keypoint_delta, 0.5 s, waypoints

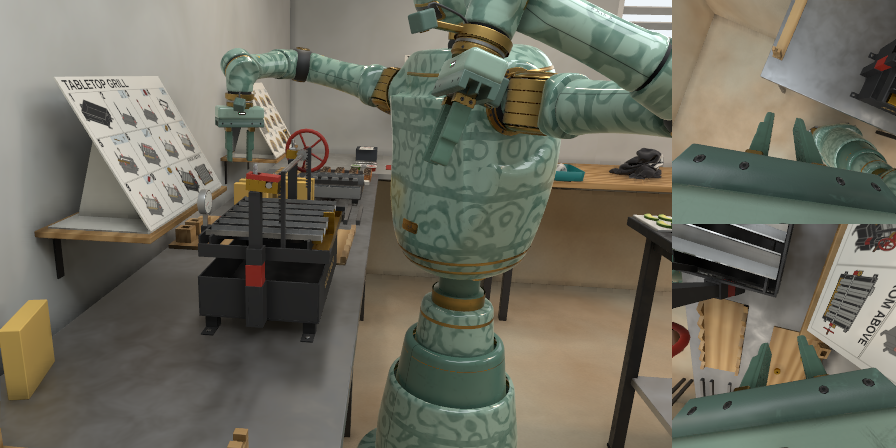R -233 205 1349, -3 100 3, -92 -1 -38, 38. L 127 93 673, -34 93 -15, -10 13 99, 28. Base. Camera 484, 1 27 96, 100 -3 0

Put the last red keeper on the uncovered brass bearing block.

R466599661473495538485495516 L500500500500500500500500500 B500500500
